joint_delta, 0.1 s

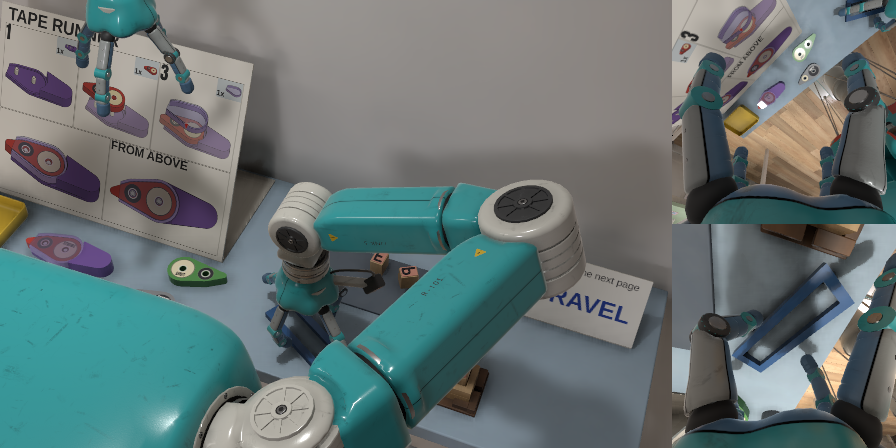R joints 91 50 -96 119 -94 68 119, 373 -151 832, 0 0 -100, -85 53 0, 58, tips 0 -36 123, 96 0 109, 0 35 123, -96 0 109. L joints 121 46 -84 83 -57 96 -27, 451 105 1140, 0 0 -100, 0 -100 0, 126, tips 0 73 123, 73 0 123, 0 -73 123, -73 0 123. Torso joints 389. Camera -290 -435 1809, 64 24 -73, 35 -94 0

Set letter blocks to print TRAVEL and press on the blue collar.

R498497499499497499502499t500500500i500500501m500500500r501500501
